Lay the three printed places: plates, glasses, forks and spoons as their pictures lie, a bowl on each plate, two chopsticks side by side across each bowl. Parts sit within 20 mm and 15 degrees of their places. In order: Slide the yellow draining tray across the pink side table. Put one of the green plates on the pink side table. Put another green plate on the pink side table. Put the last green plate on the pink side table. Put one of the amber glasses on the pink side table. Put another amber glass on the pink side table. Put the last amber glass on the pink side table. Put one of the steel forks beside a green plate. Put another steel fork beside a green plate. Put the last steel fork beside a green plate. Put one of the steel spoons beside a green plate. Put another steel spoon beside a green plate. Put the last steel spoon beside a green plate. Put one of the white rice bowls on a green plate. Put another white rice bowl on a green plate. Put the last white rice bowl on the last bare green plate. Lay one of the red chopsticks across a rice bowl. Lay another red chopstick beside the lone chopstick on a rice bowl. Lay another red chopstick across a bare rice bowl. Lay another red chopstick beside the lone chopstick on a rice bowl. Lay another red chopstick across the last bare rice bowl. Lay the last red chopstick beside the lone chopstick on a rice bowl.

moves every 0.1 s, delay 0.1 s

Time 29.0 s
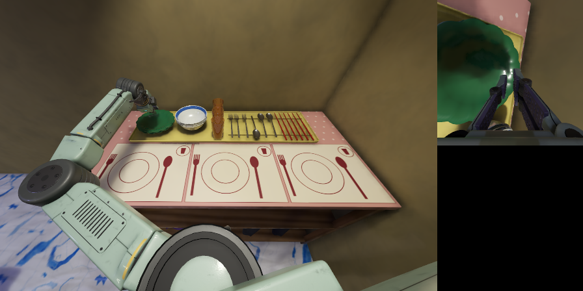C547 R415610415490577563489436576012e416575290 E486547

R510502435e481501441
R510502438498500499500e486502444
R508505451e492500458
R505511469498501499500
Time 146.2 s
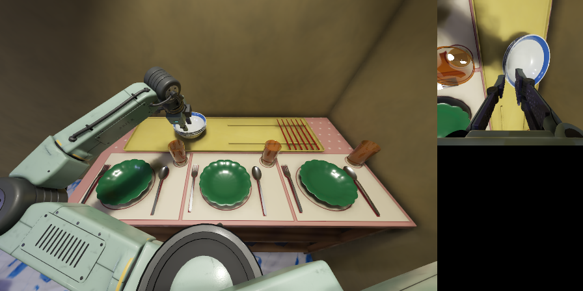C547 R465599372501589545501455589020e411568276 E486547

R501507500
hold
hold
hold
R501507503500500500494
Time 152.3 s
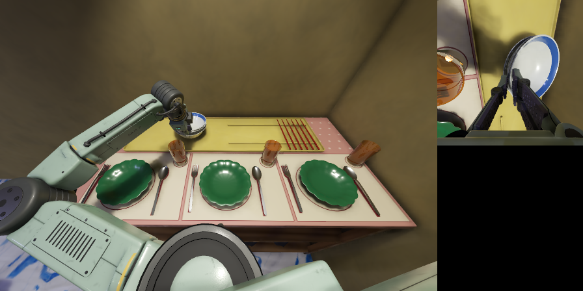C547 R465608376500590544501456590008e411571278 E486547

hold
hold
R501499500
hold
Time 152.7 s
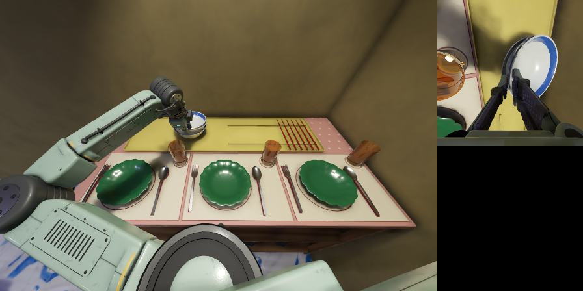C547 R465606376500590544501456590008e412570278 E486547

hold
R500499500
hold
hold
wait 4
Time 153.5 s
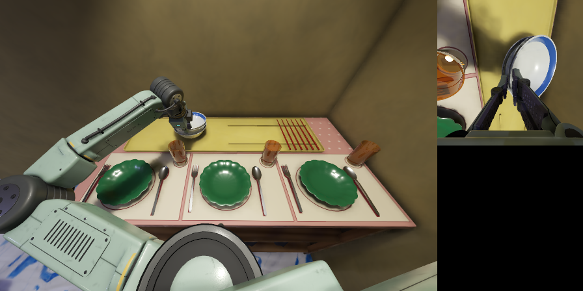C547 R465606376500590544501456590008e412570278 E486547

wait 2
R500506500
R500512500
R500514500
R500511500
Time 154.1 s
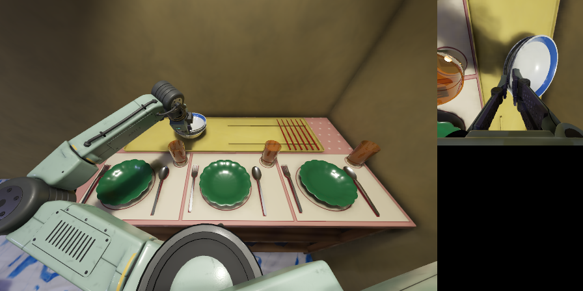C547 R465609376500589545501455589008e411572278 E486547

R500506500
hold
hold
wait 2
R500500500500500500510
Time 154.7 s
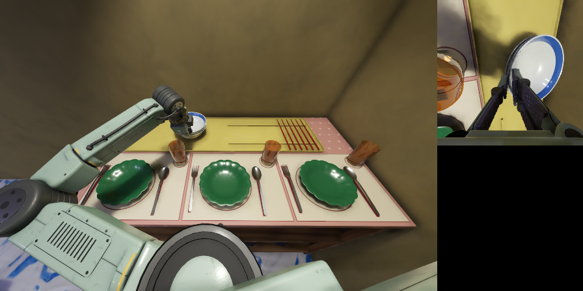C547 R465611376500589545501455589008e411574278 E486547

R500500500500500500505
hold
R500501500
hold
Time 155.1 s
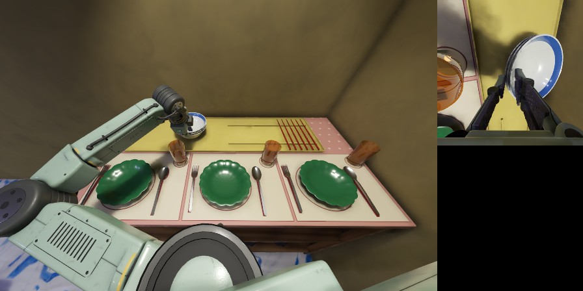C547 R465611376500589545501455589018e411574278 E486547

hold
hold
hold
R500499500
R500498500
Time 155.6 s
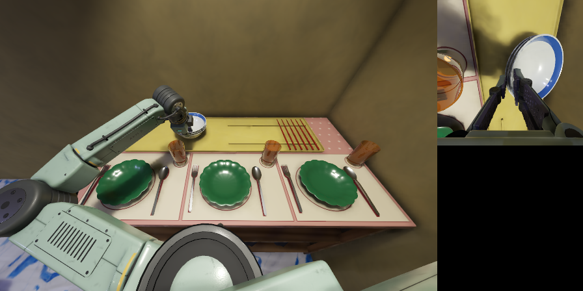C547 R465611376500589545501455589013e411574278 E486547

R500497500
hold
hold
R500500500500500500487
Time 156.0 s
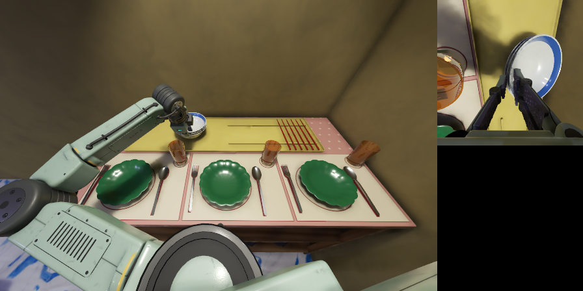C547 R465610376500589545501455589013e411573278 E486547

hold
R500501500
hold
hold
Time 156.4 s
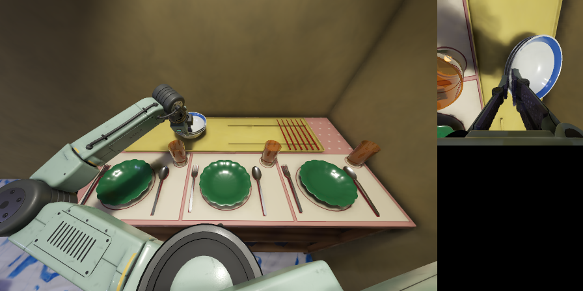C547 R465610376500589545501455589006e411573278 E486547

R500501500500500500500
hold
hold
R500496499
R500492499
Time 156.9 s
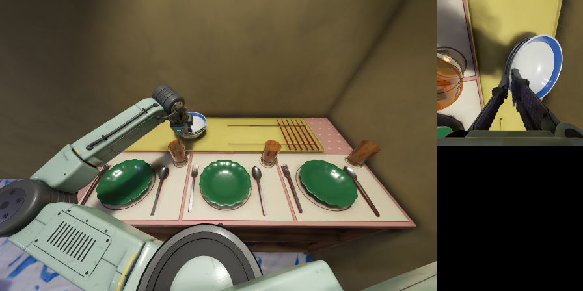C547 R465611376500589545501454589005e411573278 E486547

R500488500
R500487501e501489500
R500487501e501490500
R500488500
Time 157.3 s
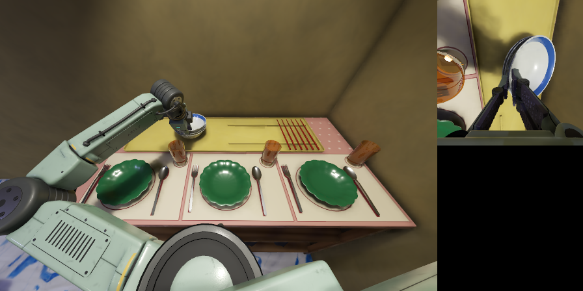C547 R465607376500590545501455590006e412570278 E486547

R500493500
R500498500501500500500
hold
hold
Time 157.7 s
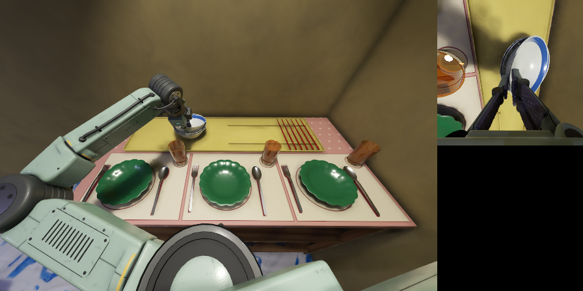C547 R465603376500589545501455589006e412569278 E486547

R500501502500500500510
R500502503500500500504
R500504503
R500505503
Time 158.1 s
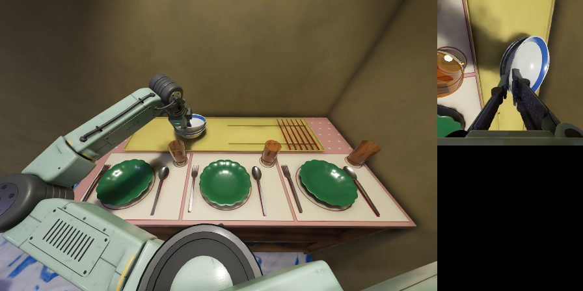C547 R465604377500589545501455589010e412569279 E486547

R500504502
R500503502
hold
hold
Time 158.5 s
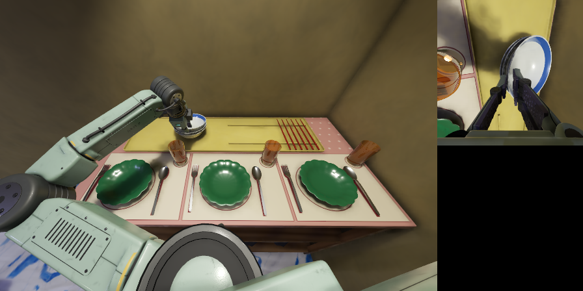C547 R465605377500589545501455589011e412570279 E486547

hold
R500500501501500500489
R500500500
hold
R500500500500500500500
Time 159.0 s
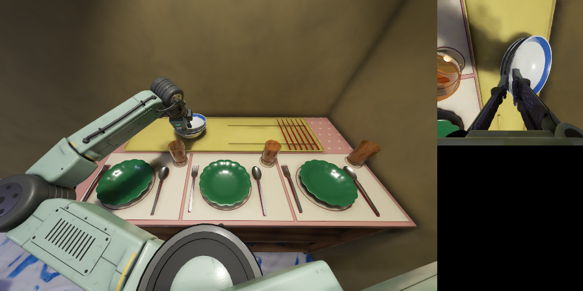C547 R465606377500589545501455589006e412570279 E486547

hold
hold
R500493499504500500500
R500486498507500500500
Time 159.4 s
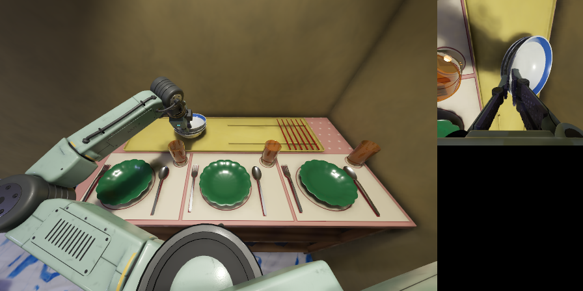C547 R465606377500589545501455589006e412570279 E486547

R500482498507500500500
R500483498506500500500
R500489499504500500500
hold
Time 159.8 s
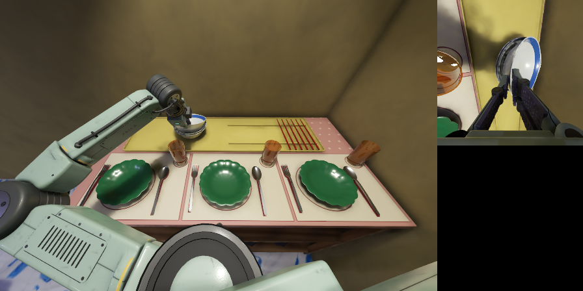C547 R465599376500585553501447585007e411570275 E486547

R500499500
hold
hold
R500500500499500500500
R500502500497500500500
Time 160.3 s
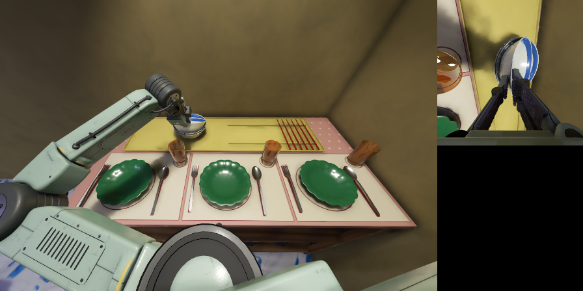C547 R465598376500584554501446584007e411570275 E486547

R500504500494500500500e503493507
R500506500492500500500e505491511
R501506500491500500500e506493514
R500506501491500500500e506494514
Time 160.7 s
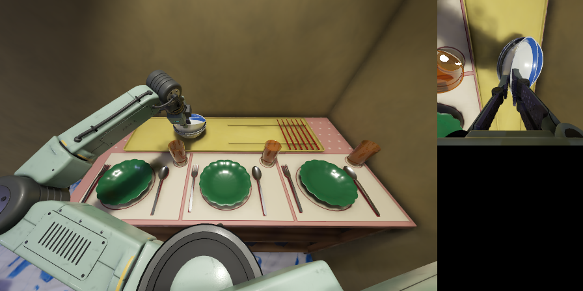C547 R465600376500588547501453588006e412568278 E486547

R500505501492500500500e505494511
R500503501495500500500
hold
R500501500
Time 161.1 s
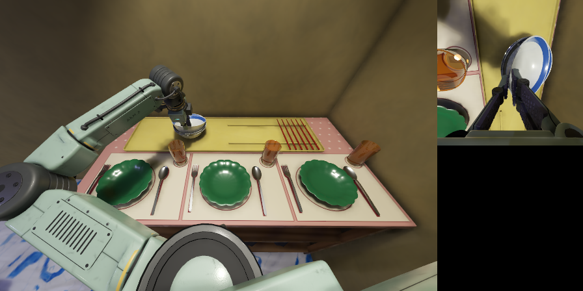C547 R465602376500593537500463593005e414565283 E486547

hold
hold
R500502502499500500510
R500504504499500500505
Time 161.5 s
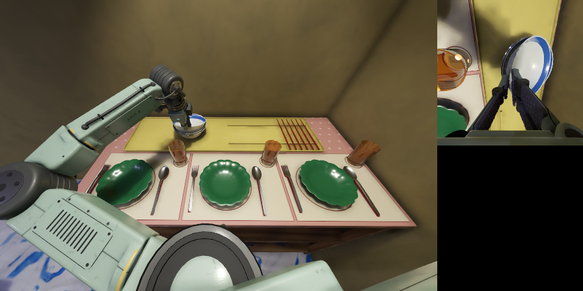C547 R465602376500593536500464593005e414565283 E486547

R500506504
R500506503
R500506503
R500506504
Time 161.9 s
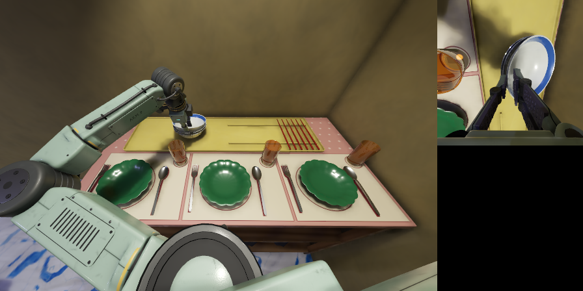C547 R465604378500594535500465594011e414566284 E486547

R500505503
R500504502
hold
hold
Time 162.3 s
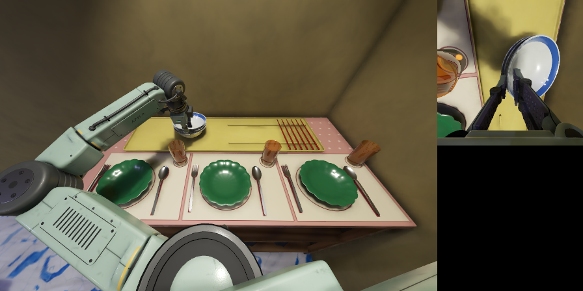C547 R465606379500594535500465594011e414568285 E486547

hold
R500501498500500500503
R500502497
R500501498
R500500499
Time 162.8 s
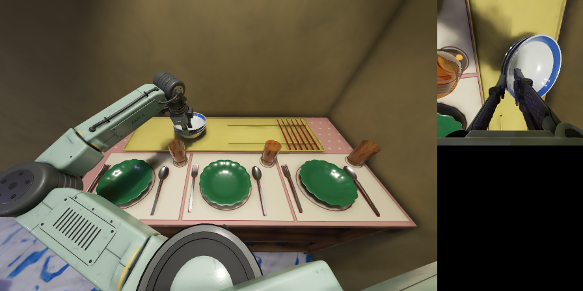C547 R465607378500594535500465594015e414568284 E486547

hold
hold
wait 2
R500500498500500500485
R500501497
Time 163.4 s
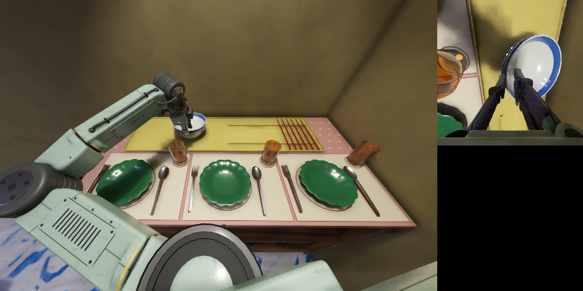C547 R465607378500594535500465594015e414568284 E486547

R500501497
R500501499
hold
hold
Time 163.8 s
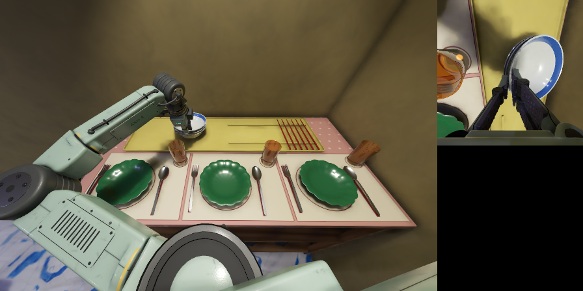C547 R465608377500594535500465594005e414568283 E486547

R500497499
R500494498
R500492497
R500493496
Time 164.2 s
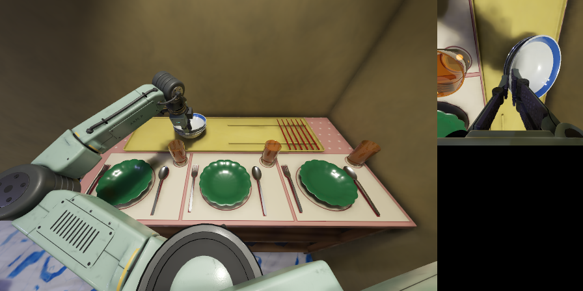C547 R465606376500594535500465594005e414568283 E486547

R500493496
R500493497
R500496497
hold
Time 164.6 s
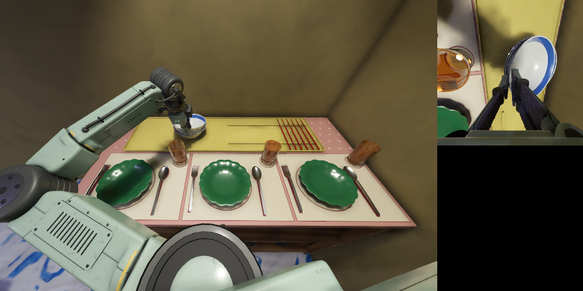C547 R465603375500593536500464593005e413567282 E486547

hold
hold
R500500501500500500517
hold
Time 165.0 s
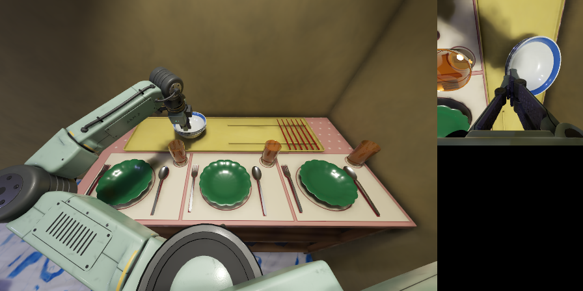C547 R465603374500594535500465594000e413567282 E486547

hold
hold
hold
hold
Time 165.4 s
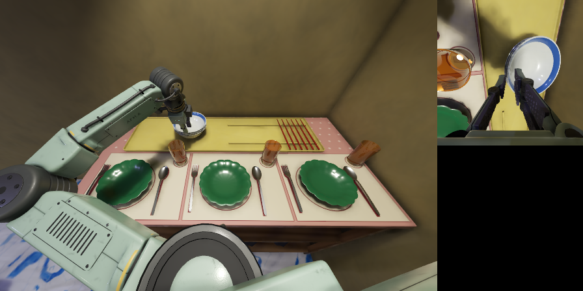C547 R465603375500594535500465594017e413567282 E486547

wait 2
R500501510498500500483e504494508
R500502523496500500500
R500505538492500500500
R500509548490500500500
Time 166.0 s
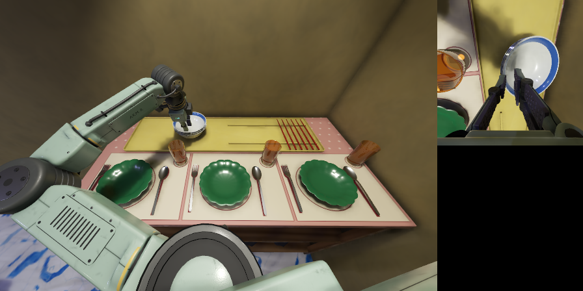C547 R465603379500595533500467595013e415565286 E486547

R500515547490500500500
R500519540491500500500e530501540
R500521531494500501500e524505529
R500521522496500501500e518508521
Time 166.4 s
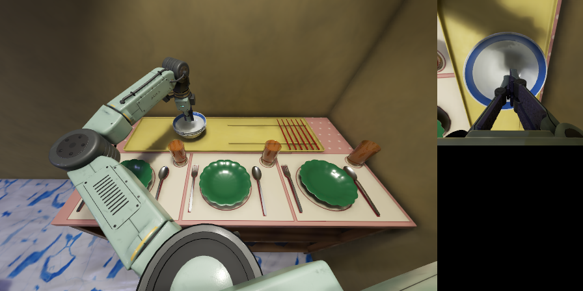C547 R465610400501599516501484599000e431566310 E486547

R500521513
R499517506
R499510501
hold
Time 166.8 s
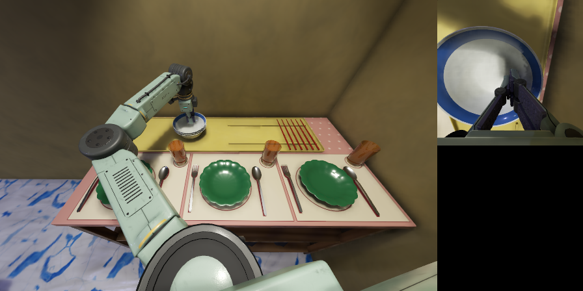C547 R465618405500599513501487599000e434569313 E486547

hold
hold
R500501500
R500502500
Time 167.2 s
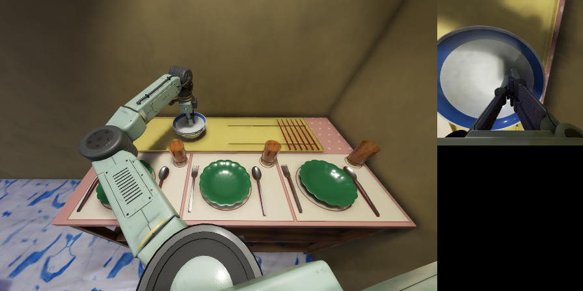C547 R465619405500599514501486599000e433570313 E486547

R500504500
R501505500
R501505500
R500504500
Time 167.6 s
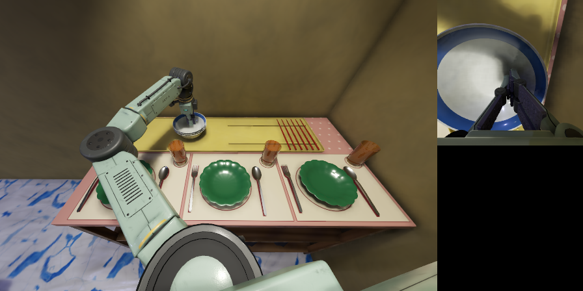C547 R465620405500599514501486599000e433571313 E486547

R500500500
hold
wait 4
R500501499
R500502497
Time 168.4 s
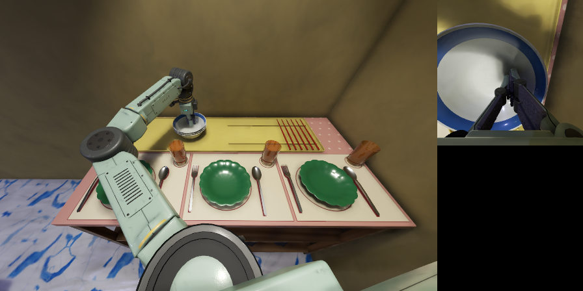C547 R465620405500599514501486599000e433571313 E486547

R500503496
R500502495
R500502494
R499501495
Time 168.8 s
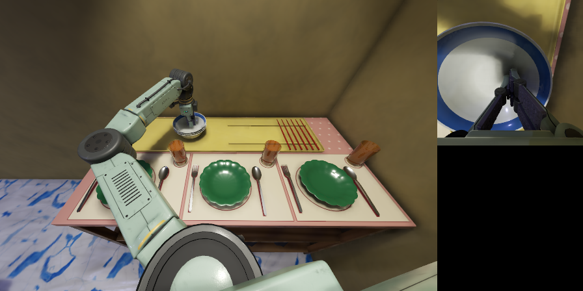C547 R465621403500599514501486599000e432571312 E486547

hold
R500500499
hold
hold
R501490502498500500500
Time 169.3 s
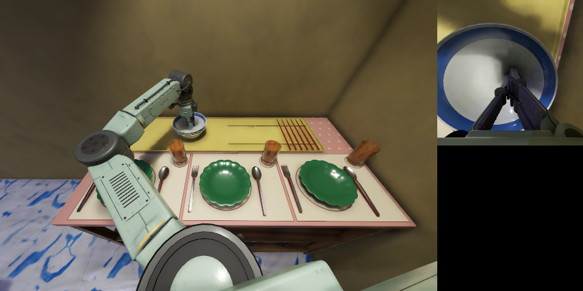C547 R465621402500599514501486599000e431572311 E486547

R501479505496500500500
R500469509495500500500
R500466513494500500500
R500475522494500500500e536483527
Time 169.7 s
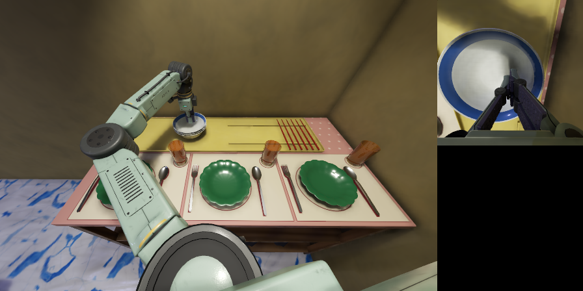C547 R465614404500600509501491600000e436568315 E486547

R501488529494500501500e546489531
R500501524496500501500e539495526
R500507515
R499508507500500501500
